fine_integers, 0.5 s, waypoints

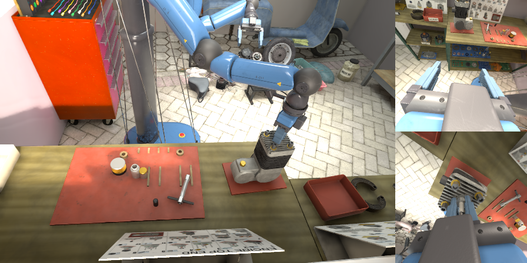R 676 -324 233, 0 0 -100, -26 -97 0, 20. L 408 189 277, 33 -77 -54, -92 -39 0, 94. Base. Camera 612 -946 803, -24 65 -72, 90 43 8
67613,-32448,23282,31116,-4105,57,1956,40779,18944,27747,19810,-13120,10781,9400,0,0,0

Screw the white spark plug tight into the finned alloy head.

67556,-32503,23337,24711,-19321,-2,0,40760,18938,27753,19806,-13119,10786,9400,-4,0,-1
